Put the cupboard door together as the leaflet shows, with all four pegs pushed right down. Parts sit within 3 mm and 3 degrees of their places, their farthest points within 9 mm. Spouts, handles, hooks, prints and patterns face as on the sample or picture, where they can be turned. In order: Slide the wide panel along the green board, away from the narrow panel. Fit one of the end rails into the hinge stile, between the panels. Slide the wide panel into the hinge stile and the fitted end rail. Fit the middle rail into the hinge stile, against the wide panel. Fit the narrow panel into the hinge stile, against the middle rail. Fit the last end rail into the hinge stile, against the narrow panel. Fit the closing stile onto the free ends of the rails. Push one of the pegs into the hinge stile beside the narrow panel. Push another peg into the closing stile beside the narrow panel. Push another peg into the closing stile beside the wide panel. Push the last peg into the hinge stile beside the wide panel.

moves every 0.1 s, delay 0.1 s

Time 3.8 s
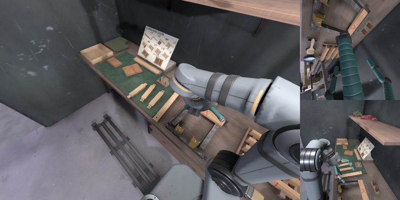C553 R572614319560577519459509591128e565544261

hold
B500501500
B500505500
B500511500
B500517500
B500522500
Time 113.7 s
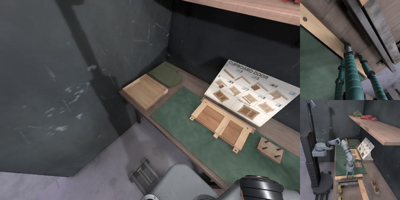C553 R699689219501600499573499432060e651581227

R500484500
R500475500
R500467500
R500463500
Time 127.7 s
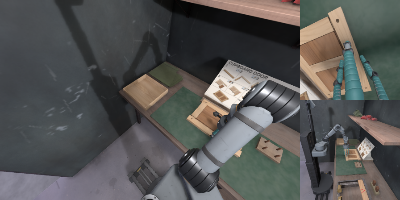C553 R617685310517598498460505408071e580563292

R496515497493504502486
R496515497493504502500
R496515497494504502500
R496515497
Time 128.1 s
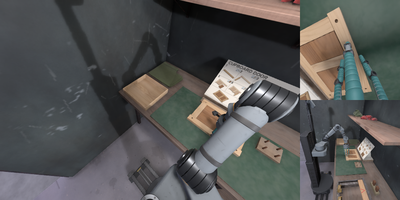C553 R616685311519598496458505409067e578564292

hold
hold
hold
hold
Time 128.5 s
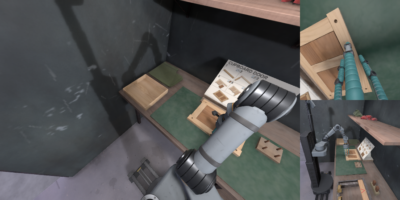C553 R616685311520598496457505410065e578564293

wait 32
R498514498
R498512498496502503508
R499508499497501503500
R500504500498500503510
R501498500499500502500
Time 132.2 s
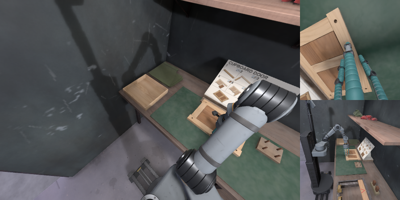C553 R616685310519598496458505410066e578563291

R502490499500499502500
R506482498499495502500
R514479496498491502489
R527483494498485503500
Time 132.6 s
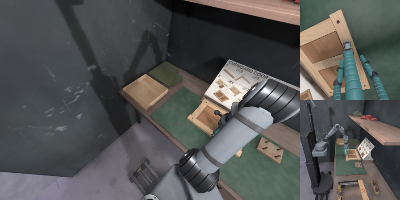C553 R618679309517599497463503407075e579559288

R539487491497479503484
R546490489497475503500
R549492488497472504490
R549495488497471504500
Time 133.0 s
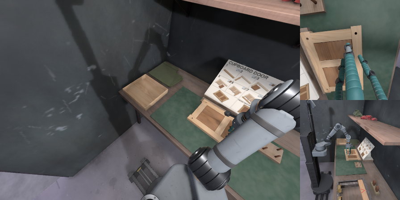C553 R635673305514599497495498400058e593558283

R550496488498471503493
R550497489498471503500
R550498489498471503494
R550500489499471503500
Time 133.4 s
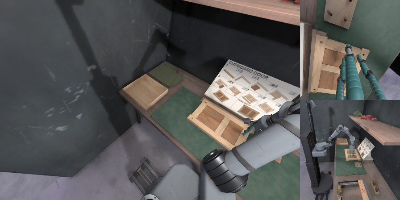C553 R657671300509600497538494408047e612562279

R550502488500471503494
R550503488500471503500
R549504489500471502494
R548505490500472502500
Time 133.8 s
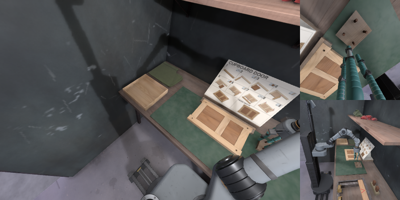C553 R679672294504600499574496433038e630571274

R545506490500474501496
R539506491501478501500
R532505493501482501500
R521505496501488500500
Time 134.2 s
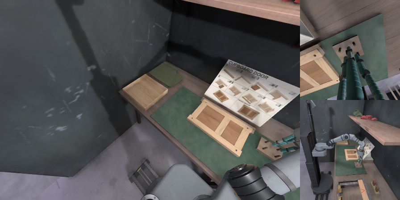C553 R695674290501600499592499460032e642581269

R512504499501493499500
R505502500
hold
hold
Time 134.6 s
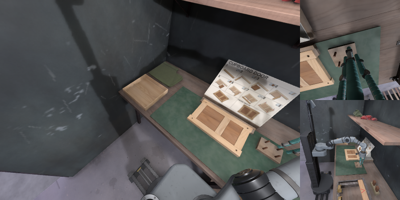C553 R701676289501600500596499472032e647587267

hold
R501503500
R501507500500500500496
R501512500
